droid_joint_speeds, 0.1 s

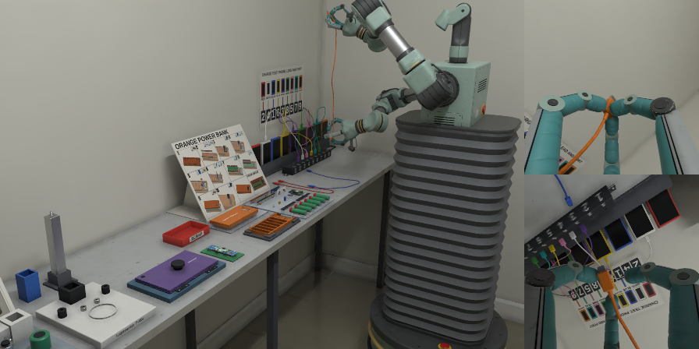R joints 70 18 -104 121 42 -129 118, 547 -33 193, 94 0 -34, 30 50 81, 37, tips 0 -26 132, 22 13 132, -23 13 132. L joints 139 4 -114 111 61 -119 -21, 557 -32 702, 91 0 42, -42 0 91, 9, tips 0 6 131, 14 -8 132, -14 -8 132. Torso joints 384. Base. Camera -401 1960 679, 52 -80 -29, -84 -54 0

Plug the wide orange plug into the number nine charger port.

[-0.18, -0.01, 0.13, 0.19, 0.10, -0.37, 0.07, 0.74, 0.000, 0.000, 0.000, 0.000, 0.000, 0.000, 0.000, 0.000, 0.000, 0.00, 0.00, 0.00, 0.00, 0.00, 0.00, 0.00, 1.00, 0.000, 0.000, 0.000, 0.000, 0.000, 0.000, 0.000, 0.000, 0.000, 0.000, 0.000, 0.000, 0.00]
